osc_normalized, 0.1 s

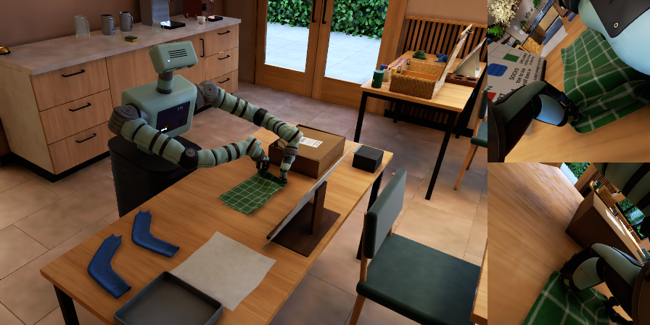R 475 231 12, 0 -2 -100, 8 100 -2, 0, tips 14 34 102, 18 45 105, 5 45 104. L 596 231 21, 0 0 -100, -40 92 0, 0, tips 13 -31 105, 17 -44 105, 3 -39 106. Base. Camera 1395 -1038 968, -55 67 -50, 77 64 2

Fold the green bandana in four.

[0.000, 0.000, 0.000, 0.000, 0.000, 0.000, 1.00, 0.000, 0.000, 0.000, 0.000, 0.000, 0.000, 0.000, 0.000, 0.000, 0.000, 0.000, 0.000, 0.000, 0.000, 0.000, 1.00, 0.000, 0.000, 0.000, 0.000, 0.000, 0.000, 0.000, 0.000, 0.000, 0.000, 0.000, 0.000]
